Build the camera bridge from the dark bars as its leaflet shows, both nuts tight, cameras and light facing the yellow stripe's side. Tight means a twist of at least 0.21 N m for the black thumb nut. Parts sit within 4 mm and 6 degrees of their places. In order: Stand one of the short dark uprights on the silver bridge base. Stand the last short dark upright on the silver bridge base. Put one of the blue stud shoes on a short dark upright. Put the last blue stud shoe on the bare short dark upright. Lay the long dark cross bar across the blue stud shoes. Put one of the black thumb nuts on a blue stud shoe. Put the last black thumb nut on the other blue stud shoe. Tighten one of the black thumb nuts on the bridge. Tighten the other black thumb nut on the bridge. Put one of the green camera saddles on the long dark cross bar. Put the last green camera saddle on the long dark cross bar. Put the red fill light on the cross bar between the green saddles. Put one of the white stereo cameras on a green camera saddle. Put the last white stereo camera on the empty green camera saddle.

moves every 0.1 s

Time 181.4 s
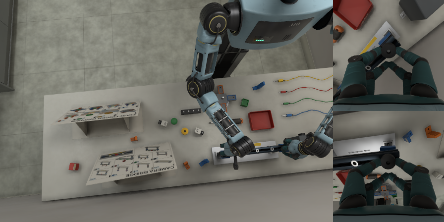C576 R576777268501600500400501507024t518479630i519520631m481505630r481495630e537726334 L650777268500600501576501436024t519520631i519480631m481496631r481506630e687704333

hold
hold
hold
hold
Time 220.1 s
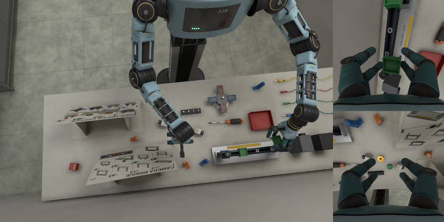C576 R516767280500600500400500495053t518466631i519534631m481534631r481466631e473724343 L632765276482589457479539590052t518534631i519466631m481481629r481536633e648713377

L528503489
hold
hold
hold
hold
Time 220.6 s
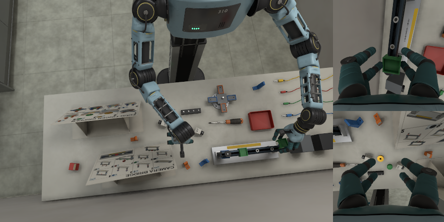C576 R516767281500600500400500495053t518466631i519534631m481534631r481466631e473724343 L638765274482588457480540590052t518534631i519466631m481481629r481536633e647712375

hold
hold
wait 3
L492502494505503505500
L484506487509505510500
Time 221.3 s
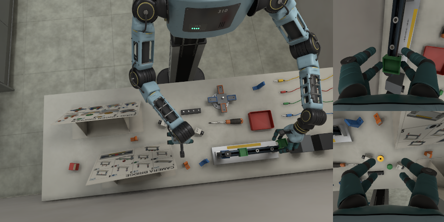C576 R516767281500600500400500495053t518466631i519534631m481534631r481466631e473724343 L637766273480589459480537591052t518534631i519466631m481481629r481536633e646713374

L478508482511507514500
L477509482511507513500
L482509488508505510500
L488509495
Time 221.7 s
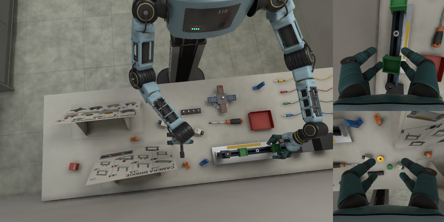C576 R516767280500600500400500495053t518466631i519534631m481534631r481466631e473724343 L630770268465589471483524596052t518534631i519466631m481481629r481536633e637710360

L494508500
L498508502
L499508502
L499508501
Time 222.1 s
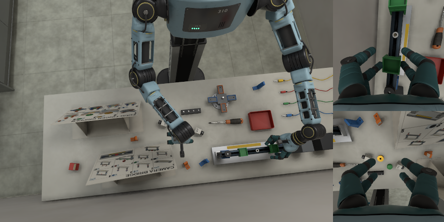C576 R516767281500600500400500495053t518466631i519534631m481534631r481466631e473724344 L630773268464589472483523596052t518534631i519466631m481481629r481535633e635710358

L499508501
L499507501
L499507501
L499507502
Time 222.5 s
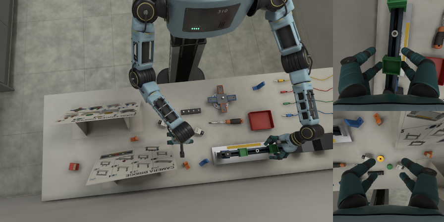C576 R516767281500600500400500495053t518466631i519534631m481534631r481466631e473724343 L630775268464589472483523596052t518534631i519466631m481482629r481535633e633710357

L499506502
hold
hold
hold
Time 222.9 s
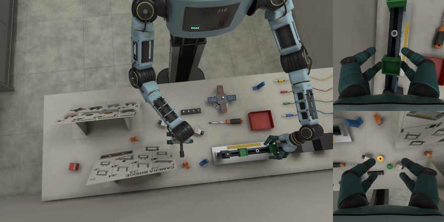C576 R516767281500600500400500495053t518466631i519534631m481534631r481466631e474724343 L630775268464589472483523596052t518534631i519466631m481481629r481534633e633710356

hold
hold
L499499501
L499495501
L499491501
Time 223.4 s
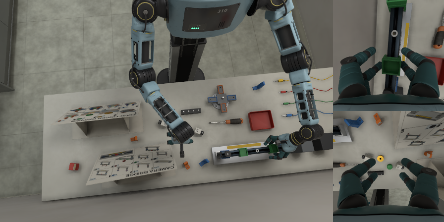C576 R516767280500600500400500495053t518466631i519534631m481534631r481466631e474724343 L630775268464589472483523596052t518534631i519466631m481481629r481534633e633710356

L499486501
L499482502
L501480503
L510481505
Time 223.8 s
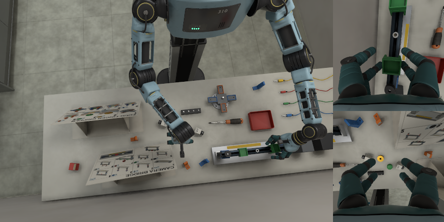C576 R516767281500600500400500495053t518466631i519534631m481534631r481466631e473724343 L630770268464589472483523596052t518534631i519466631m481482629r481535633e635710358

L520483507
L528485509
L531487510
L522491509
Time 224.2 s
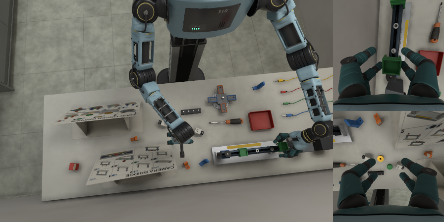C576 R516767280500600500400500495053t518466631i519534631m481534631r481466631e473724343 L639766270464589472483523596052t518534631i519466631m481482629r481535633e639708359

L512494506
hold
L500498502
hold
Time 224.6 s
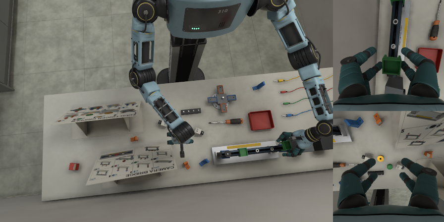C576 R516767280500600500400500495053t518466631i519534631m481534631r481466631e473724343 L641765271464589472483523596052t518534631i519466631m481482629r481535633e640707360

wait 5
L498498502
hold
hold
hold
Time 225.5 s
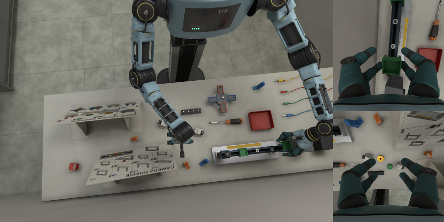C576 R516767280500600500400500495053t518466631i519534631m481534631r481466631e473724343 L641765271464589472483523596052t518534631i519466631m481482629r481535633e640707360

L490503499503500496500
L480507496506501492500
L471511493509501489500
L469512492510501488500
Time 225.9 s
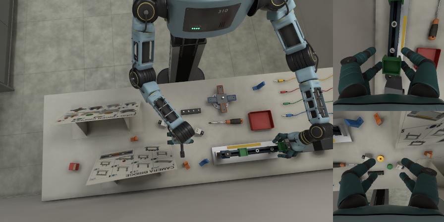C576 R516767281500600500400500495053t518466631i519534631m481534631r481466631e473724343 L635767269471593478485518597052t518534631i519466631m481482629r481535633e637707357

L472512493509501489500
L478510495506501491500
L486509498504501494500
L492509500502500496500
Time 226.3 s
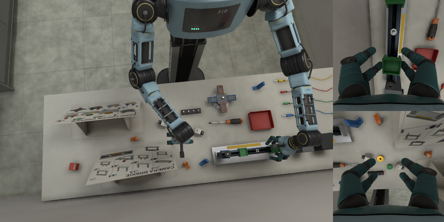C576 R516767280500600500400500495053t518466631i519534631m481534631r481466631e473724344 L629771267480597485487512598052t518534631i519466631m481482629r481535633e630706351

L497509501
L498508501
L499508502
L499507502
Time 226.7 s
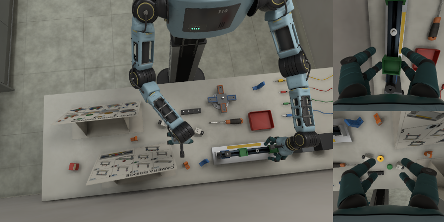C576 R516767280500600500400500495053t518466631i519534631m481534631r481466631e473724344 L629775267481597486487512598052t518534631i519466631m481482629r481535633e628706350

L499507502
L499507502
L499507503
L499506503
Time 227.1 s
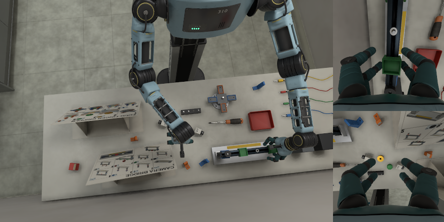C576 R516767280500600500400500495053t518466631i519534631m481534631r481466631e473724344 L629777267481597486487512598052t518534631i519466631m481482629r481535633e626706349

L498504502
L498502502
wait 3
Lm500506498r500492499
Lm500501500r500501500
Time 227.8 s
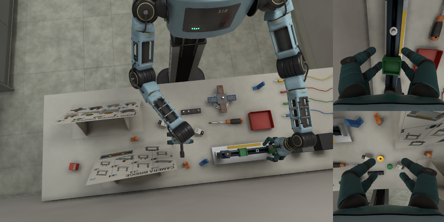C576 R516767280500600500400500495053t518466631i519534631m481534631r481466631e473724343 L629778267481597486487512598052t518534631i519466631m481481630r481536633e625706349

Lt500502500i500498500m500498500r500502500
Lt500505500i500495500m500496500r500504500
Lt500511500i500489500m500482501r500510499
Lt500509500i500491500m500475501r500510498
Lm500479501r500507498
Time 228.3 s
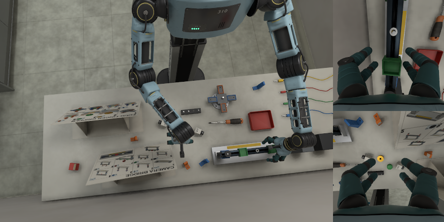C576 R516767280500600500400500495053t518466631i519534631m481534631r481466631e473724344 L629778267481597486487512598071t518544631i519457631m481463631r481544632e625706348

Lr500502499
hold
hold
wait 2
L499495503
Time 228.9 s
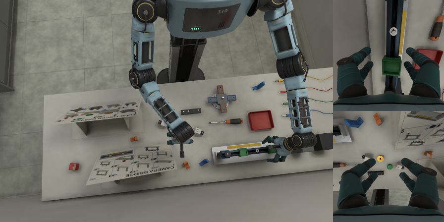C576 R516767280500600500400500495053t518466631i519534631m481534631r481466631e473724344 L629778267481597486487512598073t518545631i519456631m481456631r481545631e625706349

L500490503
L501483504
L501475504e514496506
L502469506499497501500
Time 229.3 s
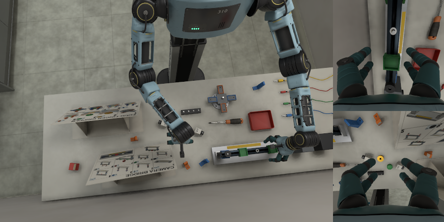C576 R516767280500600500400500495053t518466631i519534631m481534631r481466631e473724344 L629773268481597486487512598073t518545631i519456631m481456631r481545631e628706350

L501465510497492501500
L500465520495481503500
L497468532491468505500
L495474545488458508500
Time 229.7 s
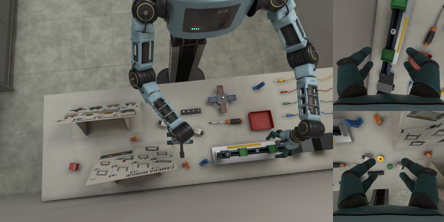C576 R516767280500600501400500495053t518466631i519534631m481534631r481466631e473724344 L630763273483595475465518592073t518545631i519456631m481456631r481545631e640709361

L493481555486452511500
L492488562484450515500
L490496564483450519500
L489504562482452522500
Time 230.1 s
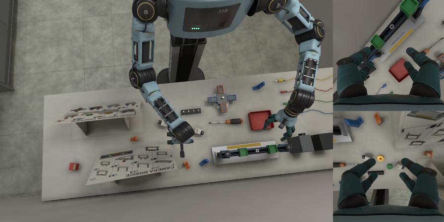C576 R516767281500600500400500495053t518466631i519534631m481534631r481466631e473724343 L629759291490587451420522555073t518545631i519456631m481456631r481545631e654711389

L488511558482455524500
L488515549483460524500
L490517539484467522500
L494515527488476516500
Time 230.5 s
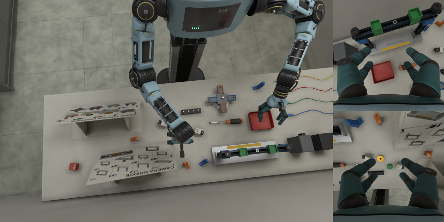C576 R516767281500600500400500495053t518466631i519534631m481534631r481466631e474724343 L626764306495574433401506514073t518545631i519456631m481456631r481545631e656709411

L498510517492485510500
hold
hold
L499500501500499500500
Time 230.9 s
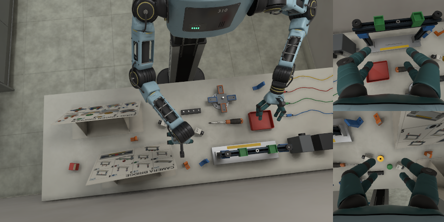C576 R516767280500600500400500495053t518466631i519534631m481534631r481466631e474724343 L626766308497570429400500504073t518545631i519456631m481456631r481545631e652713419

hold
L499499501
hold
B500498500
B501492500
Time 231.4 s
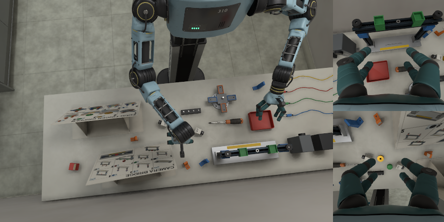C576 R516767281500600500400500495053t518466631i519534631m481534631r481466631e473724343 L626766308497571429400500504073t518545631i519456631m481456631r481545631e651713419

B503482500
B505473500
B507464499
B508456499
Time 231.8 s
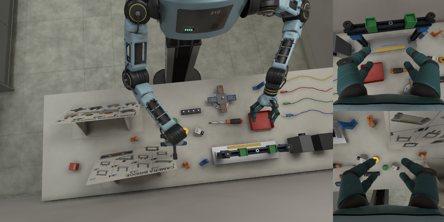C576 R506767278500600500400500495053t518466631i519534631m481534631r481466631e463724340 L616766305497571429400500504073t518545631i519456631m481455631r481545631e641714415

B509448500
B509443500
B510438499
B511435499
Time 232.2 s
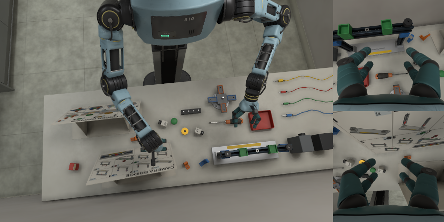C576 R482767271500600500400500495053t518466631i519534631m481534631r481466631e440724334 L592766299497571429400500504073t518545631i519456631m481456631r481545631e618713409

B512433500
B512432500
B512432499
B511434499
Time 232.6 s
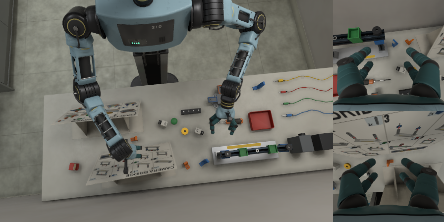C576 R453767263500600500400500495053t518466631i519534631m481534631r481466631e411724326 L564766290497571429400500504073t518545631i519456631m481456631r481545631e590713401

B510438499
B509443499
B509449500
B508455500
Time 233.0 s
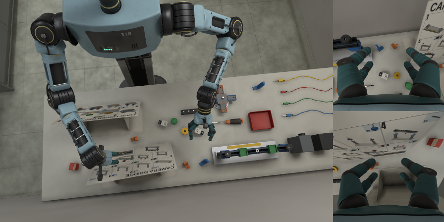C576 R429767257500600500400500496053t518466631i519534631m481534631r481466631e387724320 L539765284497571429400500505073t518545631i519456631m481456631r481545631e566713394

B506463500
B505472499
B503482500
B502491500
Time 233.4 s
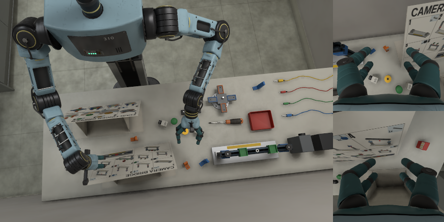C576 R416767253501600500400501496053t518466631i519534631m481534631r481466631e375724316 L526765280497571430400501505073t518545631i519456631m481456631r481545631e553713390

hold
hold
hold
hold
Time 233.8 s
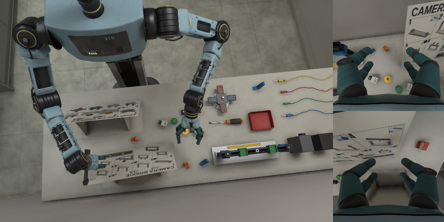C576 R417767253500600500400500496053t518466631i519534631m481534631r481466631e374724316 L527766280497571429400500505073t518545631i519456631m481456631r481545631e553713390

hold
hold
hold
hold
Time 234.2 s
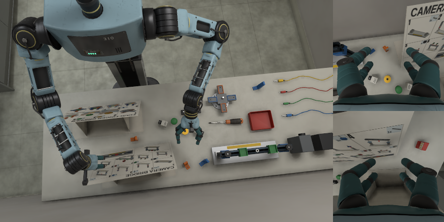C576 R416767253500600500400500496053t518466631i519534631m481534631r481466631e374724316 L526766280497571429400500505073t518545631i519456631m481456631r481545631e553713390

R487495499497502500500
R471492497495504501500
R452498494492506501500
R440509492491507501500
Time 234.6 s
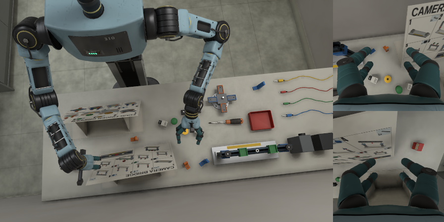C576 R410766252499600496400499499053t518466631i519534631m481534631r481466631e369725318 L527766280497571429400500505073t518545631i519456631m481456631r481545631e553713390

R434525491491507501500
R433537491491506501500
R436547492492506501500
R441553492492506500500e475504522
